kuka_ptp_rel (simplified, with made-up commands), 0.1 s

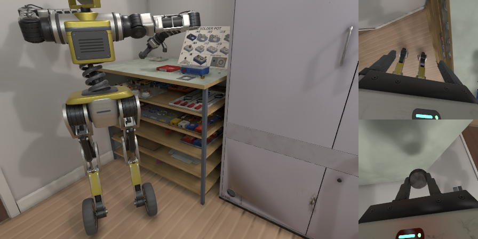R joints 44 96 -56 112 -50 44 -57, 413 -327 957, 43 61 -67, -81 59 1, 39. L joints 102 15 -90 95 -78 92 -100, 403 -2 1003, 0 0 -100, 0 -100 0, 110. Torso joints 384. Base. Camera -1120 -3 1156, 86 -31 -41, -35 -93 -3

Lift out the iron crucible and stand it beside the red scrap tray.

R: PTP_REL {A1 -0.24, A2 -3.79, A3 -0.35, A4 -4.93, A5 3.75, A6 2.29, A7 -6.33}
R: GRIP(29.3)
